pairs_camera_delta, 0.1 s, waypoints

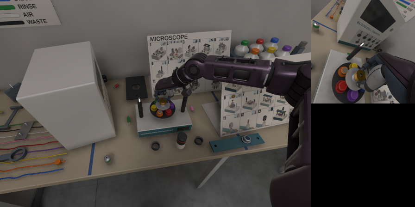R 29 -13 589, 0 67 75, -93 -27 24, 11, tips 8 23 104, 16 56 105, 6 38 53, -9 36 47, -18 35 42. Base. Head -12 48. Camera 566, 0 -67 -74

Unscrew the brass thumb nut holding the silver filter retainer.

position x=+2 y=+1 z=+0 rotation rx=-0.1 ry=+0.2 rz=+0.0 grip=-11 thumb thumb_x=+7 thumb_y=+19 thumb_z=-6 index index_x=+1 index_y=-20 index_z=-8 middle middle_x=+0 middle_y=+0 middle_z=+0 ring ring_x=+0 ring_y=+0 ring_z=+0 little little_x=+0 little_y=+0 little_z=+0 | base forward=+0 left=+0 turn_left=+0.0
